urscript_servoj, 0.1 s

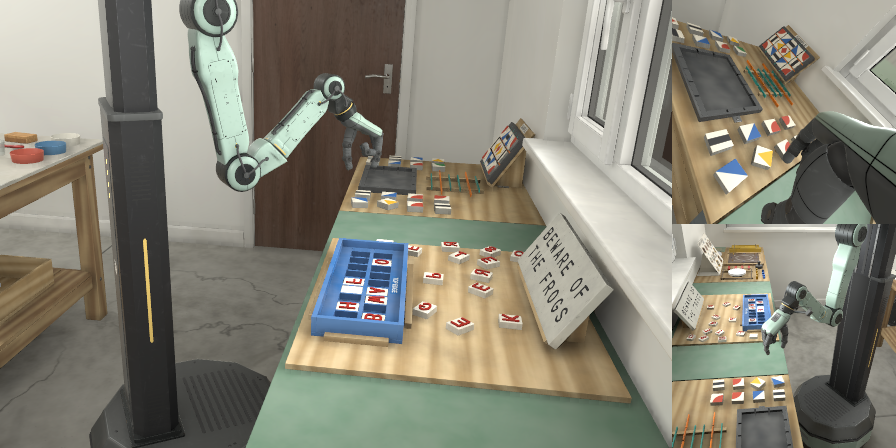R joints -6 4 130 -3 -98 4, 540 54 152, 0 0 -100, 100 0 0, 40, tips 19 15 148, 19 97 150, 8 52 89, -14 49 79. Torso joints 639. Base. Camera -293 -1610 614, 39 86 -33, 91 -40 3
servoj([-0.0998, 0.0756, 2.2704, -0.0586, -1.7024, 0.0724])
rq_move(166)
set_thumb([0.019, 0.015, 0.148])
set_index([0.019, 0.097, 0.150])
set_middle([0.008, 0.052, 0.089])
set_ring([-0.014, 0.049, 0.079])
set_torso([0.639])
set_base([0.000, 0.000, 0.0000])

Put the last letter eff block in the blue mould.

servoj([-0.1006, 0.0748, 2.2714, -0.0602, -1.7017, 0.0723])
rq_move(165)
set_base([0.002, 0.000, -0.1021])
